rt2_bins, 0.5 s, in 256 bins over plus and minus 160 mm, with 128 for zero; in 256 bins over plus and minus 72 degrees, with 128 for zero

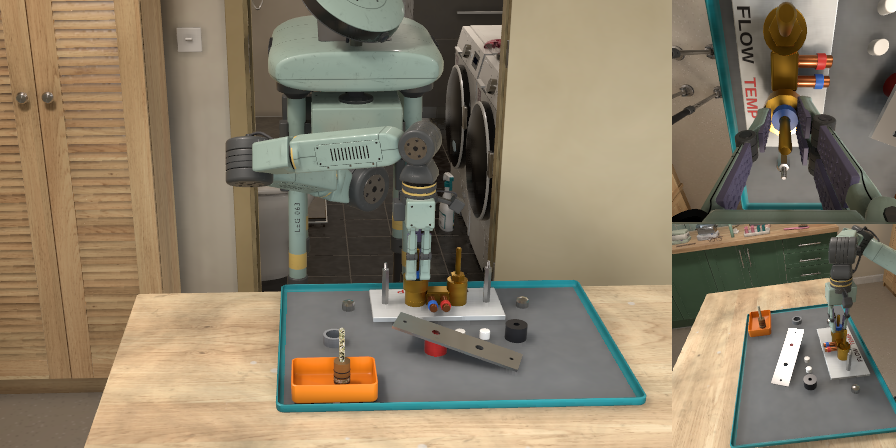R 623 94 92, 0 0 -100, 100 1 0, 27. Base. Camera 2307 -104 879, -92 2 -38, 3 100 0

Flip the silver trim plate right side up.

0 128 128 128 128 128 128 131 128 128 128
